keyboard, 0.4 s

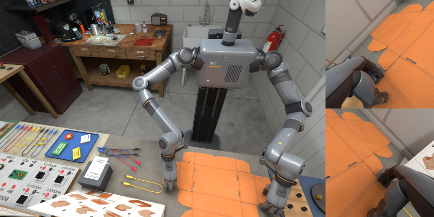R 13 810 322, 0 99 13, 1 13 -99, 74, tips 17 2 123, 28 92 124, 6 92 124, -17 92 121. L 429 810 215, 5 99 12, 40 -12 91, 36, tips 17 -22 123, 26 -76 126, 6 -72 125, -15 -72 121. Base. Camera 831, -3 70 71, 100 4 0

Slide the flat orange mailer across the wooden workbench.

R> d10 w50 x1 index 0 0 1 middle 0 0 1 L> d10 w51 x3 index 1 3 -1 middle 0 1 -1
